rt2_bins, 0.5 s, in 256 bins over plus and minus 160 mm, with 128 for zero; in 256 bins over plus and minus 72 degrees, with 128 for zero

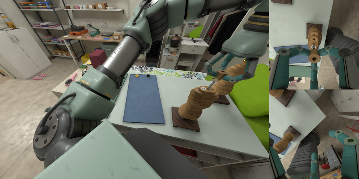R 572 -261 349, 0 0 -100, -70 -71 0, 131, tips 0 -112 126, 47 27 146, -47 27 146. L 497 10 337, 0 0 -100, -42 -91 0, 24, tips 0 20 131, 17 -10 131, -16 -10 131. Base. Head 43 45. Camera 86 54 542, 51 48 -71, 68 -73 0

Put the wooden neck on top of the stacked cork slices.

0 128 128 128 128 128 128 20 128 128 128 128 128 128 128 128 128 128 128 121 127 127 128 239 128 128 128 128 128 128 128 128 128 128 128 128 128 128
